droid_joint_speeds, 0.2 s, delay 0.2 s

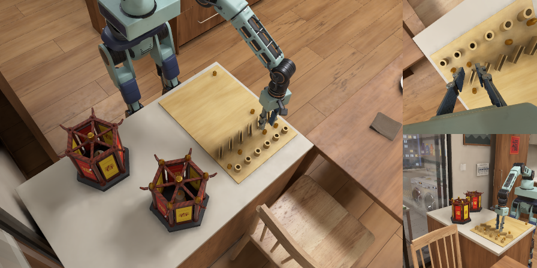R joints -10 69 2 55 -5 53 28, 691 121 84, 6 -2 -100, -25 -97 1, 34. Torso joints 437. Base. Camera 1043 -599 1190, -37 37 -85, 66 75 4

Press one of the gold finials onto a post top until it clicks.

[0.00, 0.01, 0.00, 0.00, 0.00, -0.01, 0.00, 0.76, 0.000, 0.000, 0.000, 0.00]
